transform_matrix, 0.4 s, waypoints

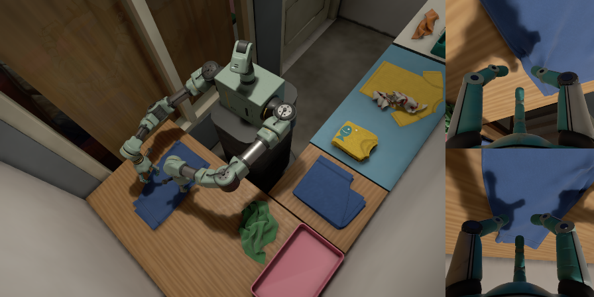R 613 -233 900, 9 16 -98, 14 98 17, 44, tips 0 -30 147, 26 15 147, -26 15 147. L 511 -55 874, -1 0 -100, 4 -100 0, 45, tips 0 30 147, 26 -16 146, -26 -15 147. Base. Camera 602 580 2204, -24 -41 -88, -67 73 -16
right matrix: -0.987 0.136 0.090 0.613 0.149 0.976 0.158 -0.233 -0.067 0.169 -0.983 0.900; gripper: 0.044; thumb: 0.000 -0.030 0.147; index: 0.026 0.015 0.147; middle: -0.026 0.015 0.147
left matrix: 0.999 0.040 -0.005 0.511 0.040 -0.999 -0.003 -0.055 -0.006 0.003 -1.000 0.874; gripper: 0.045; thumb: 0.000 0.030 0.147; index: 0.026 -0.016 0.146; middle: -0.026 -0.015 0.147
base: 0.000 0.000 0.000

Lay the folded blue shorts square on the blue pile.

right matrix: -1.000 0.002 -0.001 0.575 0.002 1.000 0.001 -0.257 0.001 0.001 -1.000 0.900
left matrix: 1.000 0.001 0.000 0.532 0.001 -1.000 -0.001 -0.065 0.000 0.001 -1.000 0.827; thumb: 0.000 0.031 0.147; index: 0.027 -0.015 0.147
